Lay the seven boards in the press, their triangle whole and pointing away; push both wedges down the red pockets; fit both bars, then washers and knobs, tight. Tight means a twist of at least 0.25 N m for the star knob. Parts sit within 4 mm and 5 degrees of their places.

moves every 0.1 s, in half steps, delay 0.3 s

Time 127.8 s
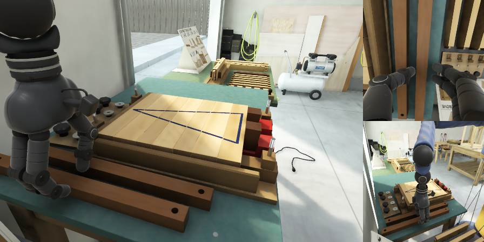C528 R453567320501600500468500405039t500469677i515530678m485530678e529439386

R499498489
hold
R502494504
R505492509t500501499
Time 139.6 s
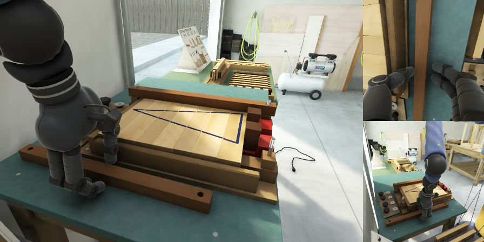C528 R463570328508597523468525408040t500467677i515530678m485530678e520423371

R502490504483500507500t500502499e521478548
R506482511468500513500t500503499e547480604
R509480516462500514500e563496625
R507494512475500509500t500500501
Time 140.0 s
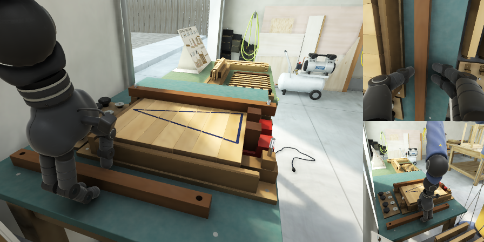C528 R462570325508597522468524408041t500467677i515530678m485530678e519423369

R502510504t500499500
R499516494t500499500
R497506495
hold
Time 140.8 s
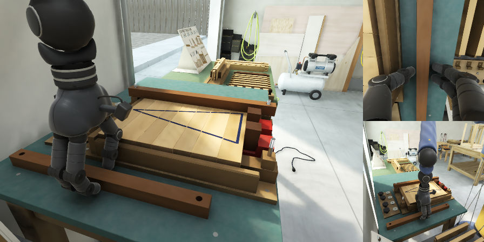C528 R463570327500600501467501405039t500468676i515530678m485530678e529423389

Rt500511500i500489500m500489500
Rt500511500
R501498497t500503500i500498500m500498500
Rt500507497i500497498m500496498
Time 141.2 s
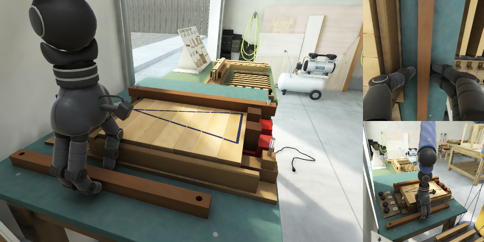C528 R463570327500600501467501406038t500469676i515530678m485530678e529423389

Rt500515493i500491496m500490496
Rt500521491i500485494m500485494
hold
Rt500520492i500484495m500483495
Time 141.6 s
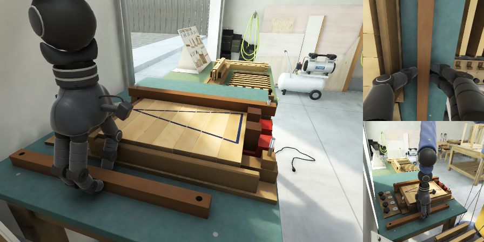C528 R463570327500600501467501405026t500476676i515524678m485525678e529423389

R501498497
R501496497
R501490497
R501482497
R504470500
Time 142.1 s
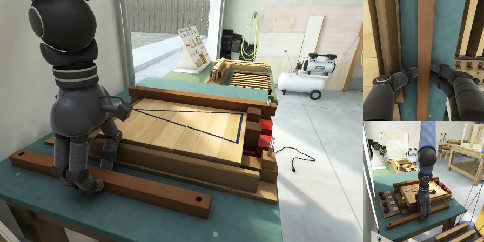C528 R463570327500600501467501405024t500477676i515523677m485524677e529423389

R511458503
R521446509
R534440516e523458533
R552440524e535454547
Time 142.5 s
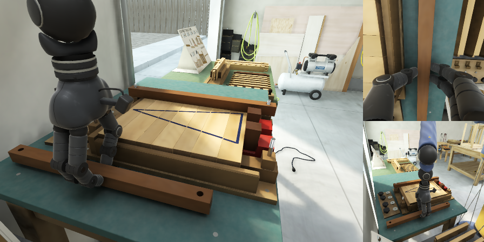C528 R463566327500600501467501406024t500477676i515523677m485524678e530421390

R565438531499498498500e544454556
R575438537e551456561
R581438540e560452565
R580448539e560458561
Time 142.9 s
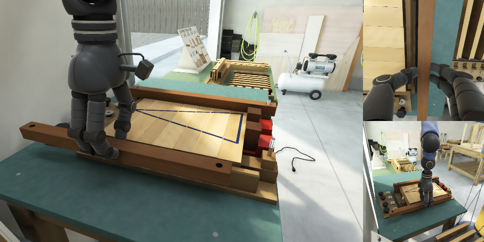C528 R473554332499600501467501405024t500477676i515523677m485524678e536411398

R571458534e552470549
R554472528e541480537
R539490518499498498500e530494527
R524502510e518504517
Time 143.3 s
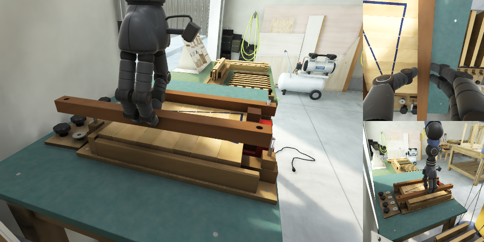C528 R490542342499600500468500405024t500477676i515523677m485524678e549401412

R514510504e507510508
R507512501
R502508499
R499502498
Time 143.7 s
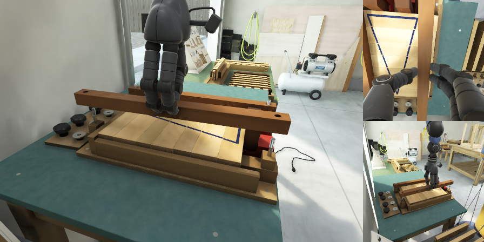C528 R497541346499600500469500405024t500477676i515523677m485524678e556398419

hold
hold
hold
hold
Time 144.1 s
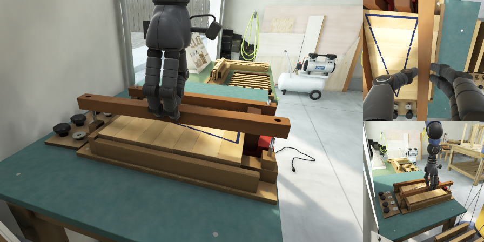C528 R498543346500600500469500405024t500477676i515523677m485524678e556399419

R503500501498504501500
R504502503497506504500m500483493
hold
R503498496
hold
R500498496
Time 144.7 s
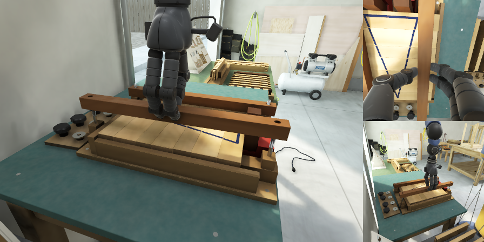C528 R498543347499600499467499406024t500477676i515523677m485524678e557400421

hold
hold
hold
R500496496499500498500
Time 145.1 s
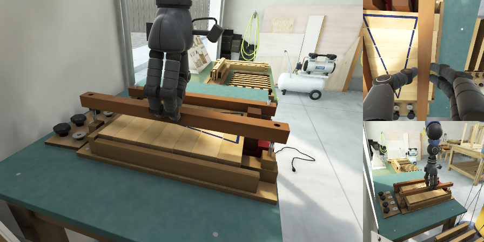C528 R498544347498600499466498406024t500477676i515523677m485524677e557401421

R500494496
R500496496499500498500
R499500498
R499506498
R501514497
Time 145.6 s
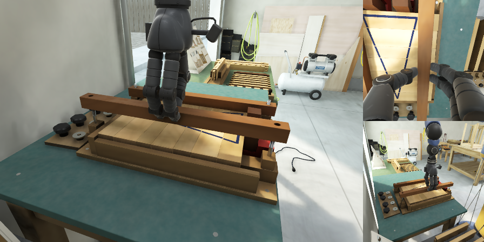C528 R498544347499600498466498406024t500477676i515523677m485524677e557401421

R503528496
R501536497
R501534497e495526498
R501526497e498522501
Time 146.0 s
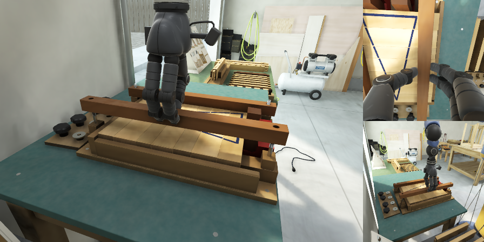C528 R498546347500600498466498406024t500477676i515523677m485524677e557403421

R501510497e501514502
Re500504500
R501498497
hold
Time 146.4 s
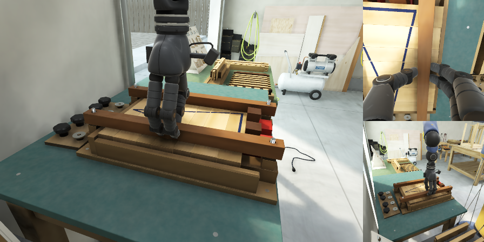C528 R498554346500600498466498406024t500477676i515523677m485524677e555409420

hold
hold
R501500497t500513496i500488496m500488496
Rt500499503i500507504m500506504
Rt500464509i500537507m500531508
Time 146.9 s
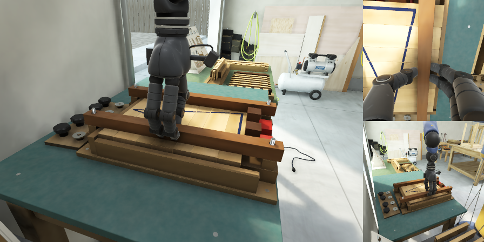C528 R498554346500600498466498406024t500477676i515523677m485524677e555409420

Rt500445505i500560502m500551504
Rt500447499i500554497m500555497
R501496497t500466494i500532494m500535495
Rt500482494i500515495m500520494
Rt500489496i500506498m500508497
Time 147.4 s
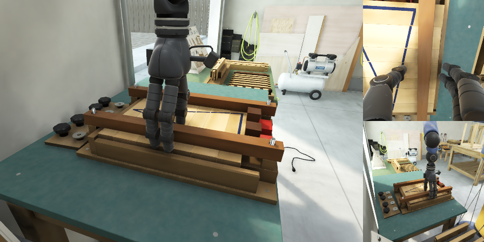C528 R498555346500600498466498406086t500446685i515556685m485552685e555409420

Rt500493497i500503499
R501496497t500506499i500492500m500493500
R501490497t500512500i500488500m500489500
R499482498t500512500i500489500m500489500
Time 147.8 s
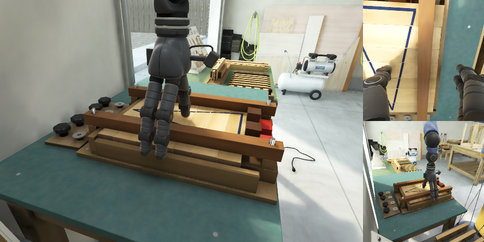C528 R498555346500600498466498406152t500410678i515589678m485589679e555409420

R496478502502500499500t500509499i500490499m500490499
R495476507t500507499i500490499m500490499
R489474513502500499500t500506500i500490500m500490500
R484478520502500499500t500506500i500489500m500489500e502482499
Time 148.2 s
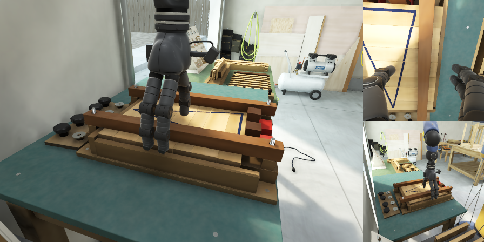C528 R498552347500600498466498406134t500421677i515577679m485578679e556408420

R479484528502500499500t500507500i500488500m500488500e502484499
R473488535t500508500i500489500m500489500
R473492538t500508500i500488500m500488500
R472492540t500508500i500488500m500488500
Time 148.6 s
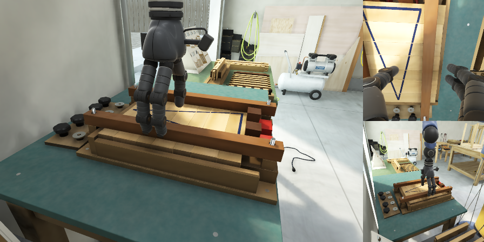C528 R495548351500600499466499406113t500429677i515564678m485564678e556404420

R470494541t500509500i500488496m500488496
R470494541t500509500i500488489m500488489e505498504
R472494540t500509500i500487483m500487483e500498500
R472492540500498500500t500509499i500489486m500489486e500500500
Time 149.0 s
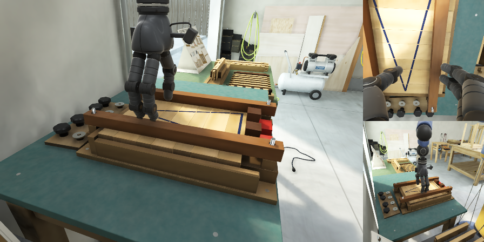C528 R489546359501600499466499406091t500438677i515551678m485552678e558402421

R470494541t500512492i500491493m500491493e500502500
R470494541t500512487i500497498m500497498e500502500
R470492541t500512484i500497500m500497500e500500500
R472492540t500511489
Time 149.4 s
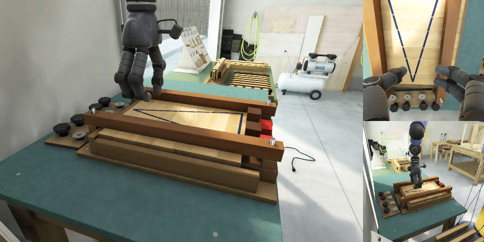C528 R482546368501600499467499406063t500449677i515534662m485534662e558401422

R470492541t500507497
R470494541501500502500t500499505i500496499m500496499
R472494540t500494504i500499500m500499500
R472494540t500500497
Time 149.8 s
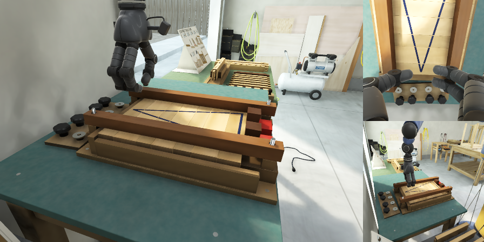C528 R474545380501600498467499405040t500467659i515529660m485529660e558400422

R471494539t500503495i500501500m500501500
R471494539e487502489
R472492540t500504499
R470492541501498502500t500503500
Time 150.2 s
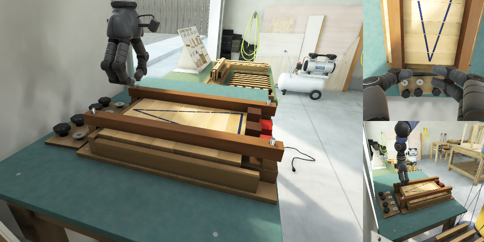C528 R467544389500600498467498405040t500465661i515528660m485528660e558401421

R470492541
R470492541
R472494540
R472496540e482530487
